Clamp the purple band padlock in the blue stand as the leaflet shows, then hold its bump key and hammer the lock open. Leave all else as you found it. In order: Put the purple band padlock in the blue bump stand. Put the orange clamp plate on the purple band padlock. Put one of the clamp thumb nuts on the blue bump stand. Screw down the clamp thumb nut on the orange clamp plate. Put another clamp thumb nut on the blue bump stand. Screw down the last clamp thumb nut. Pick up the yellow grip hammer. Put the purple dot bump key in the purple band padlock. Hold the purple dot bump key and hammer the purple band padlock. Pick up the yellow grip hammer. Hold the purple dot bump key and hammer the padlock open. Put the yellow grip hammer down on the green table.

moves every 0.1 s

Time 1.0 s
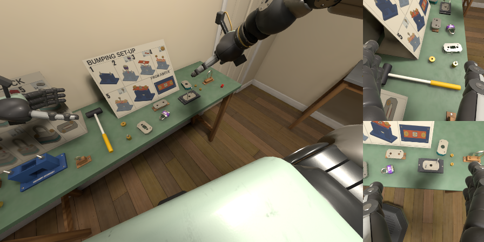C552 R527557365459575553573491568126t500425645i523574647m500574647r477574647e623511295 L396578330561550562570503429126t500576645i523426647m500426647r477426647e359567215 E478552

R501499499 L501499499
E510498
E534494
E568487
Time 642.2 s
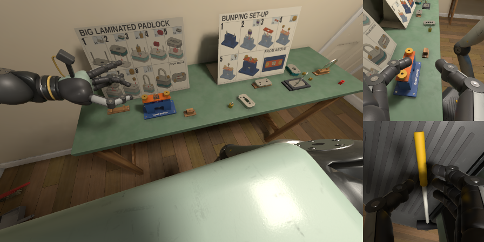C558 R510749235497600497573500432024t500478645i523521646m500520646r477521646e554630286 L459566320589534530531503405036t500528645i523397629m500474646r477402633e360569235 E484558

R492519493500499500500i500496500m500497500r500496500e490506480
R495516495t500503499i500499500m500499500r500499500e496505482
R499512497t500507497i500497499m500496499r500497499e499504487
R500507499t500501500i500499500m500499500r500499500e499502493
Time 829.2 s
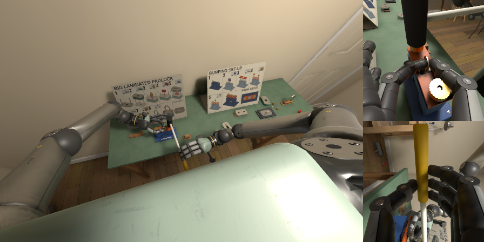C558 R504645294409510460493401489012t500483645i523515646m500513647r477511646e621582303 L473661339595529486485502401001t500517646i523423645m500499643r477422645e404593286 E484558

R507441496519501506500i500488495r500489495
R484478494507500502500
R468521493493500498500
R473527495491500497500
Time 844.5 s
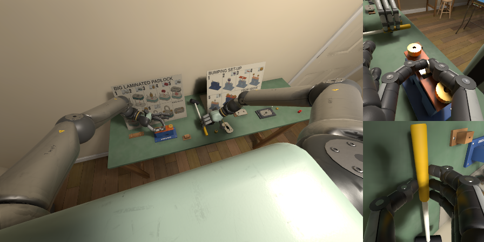C558 R539678354434575488428434480012t500484644i523514646m500514646r477514647e615568316 L473661340591530472470501405000t500513644i523423645m500499643r477422645e415586296 E484558

R505493501492500518500
R505493501492500518500
R505493502491500518500
R505492501490500517500
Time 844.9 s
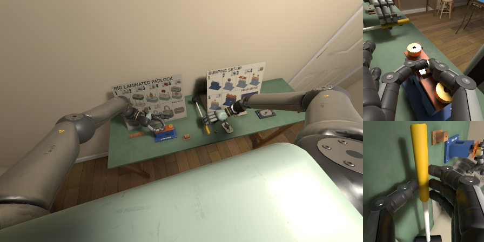C558 R541675355417552480449415490012t500484644i523514646m500514646r477514647e613575315 L473661340591530472470501405000t500513644i523423645m500499643r477422645e415586296 E484558

R504490501490501516500
R504489502490502516500
R504488502489502517500
R504486502490502517500
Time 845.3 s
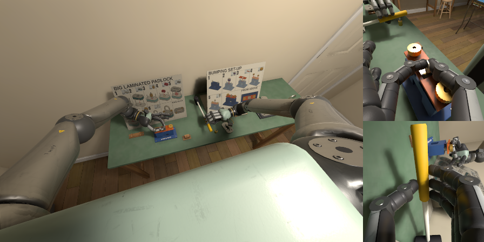C558 R544670356407526476472404505012t500484644i523514646m500514646r477514647e609584314 L473661340591530472470501405000t500513644i523423645m500499643r477422645e415586296 E484558

R503484499491502517500
R504478489494501516500
R504475478498500513500
R503475467502499508500
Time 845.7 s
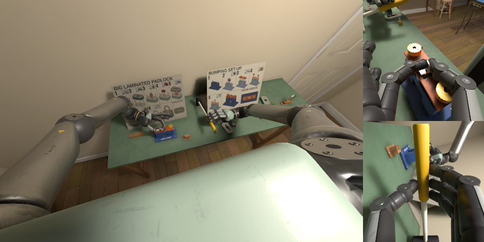C558 R546661351403502476494401515012t500484644i523515646m500514646r477513647e611589308 L473661340591530472470501405000t500513644i523423645m500499643r477422645e415586296 E484558

R502477460505498504500
R502479461506497503500
R501481464506497502500
R500484468505497501500
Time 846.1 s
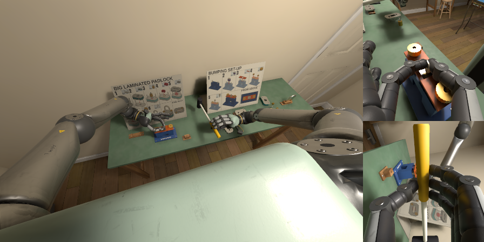C558 R547652335404500473498400508012t500484644i523515646m500514646r477513647e623580299 L473661340591530472470502405000t500513644i523423645m500499643r477422645e415586296 E484558

R500486471504497501500
R500488476503498501500
R500490479503499501500 L492503498501502499500
R500491483503499501500
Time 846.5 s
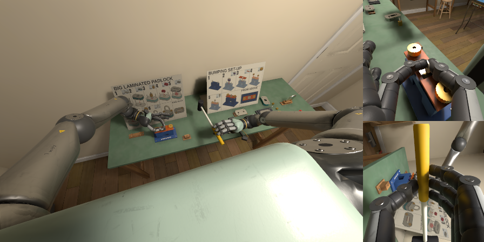C558 R548647324404500470499400503012t500484644i523515646m500514646r477513647e629573294 L473661340591530471470501405000t500513644i523423645m500499643r477422645e415585297 E484558

R499493487502499501500
R498496493
R499498497501499500500
hold
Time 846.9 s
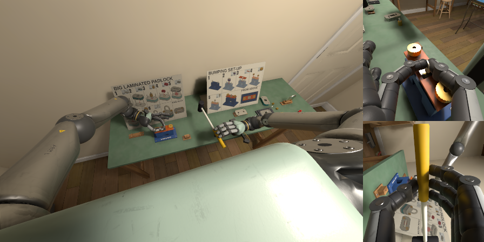C558 R549645320405499469500400501012t500484644i523515646m500514646r477513646e630571293 L473661340591530471470501405000t500513644i523423645m500499643r477422645e416585296 E484558

hold
R489499495502500500500
R480498489
R473497484502499501500
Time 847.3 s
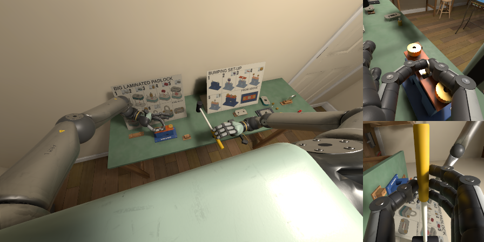C558 R545645318405500469500400500012t500484644i523515646m500514646r477513647e630571293 L473661340591530471470501405000t500513644i523423645m500499643r477422645e415585296 E484558

R468497481503499501500
R462497477504500502500e498504502
R458497474504500502500
R456495473503500502500
